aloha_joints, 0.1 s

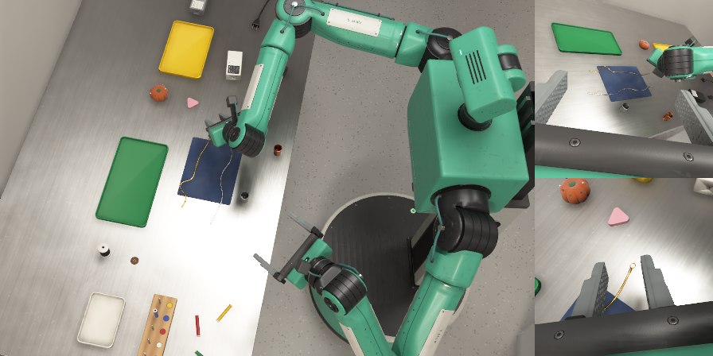R joints 89 19 -103 94 -130 112 130, 657 -156 84, 41 -66 -63, -85 -53 0, 34. L joints 21 45 14 134 -97 74 16, 502 273 294, 66 -68 -32, -61 -73 31, 110. Torso joints 603. Camera 615 834 1686, -6 -45 -89, -100 -1 7
[0.367, 0.793, 0.249, 2.343, -1.686, 1.298, 0.281, 1.00, 1.555, 0.336, -1.796, 1.638, -2.265, 1.947, 2.269, 0.31, 0.603]

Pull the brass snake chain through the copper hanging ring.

[0.382, 0.798, 0.245, 2.341, -1.681, 1.303, 0.292, 1.00, 1.588, 0.332, -1.863, 1.630, -2.226, 1.888, 2.302, 0.28, 0.597]
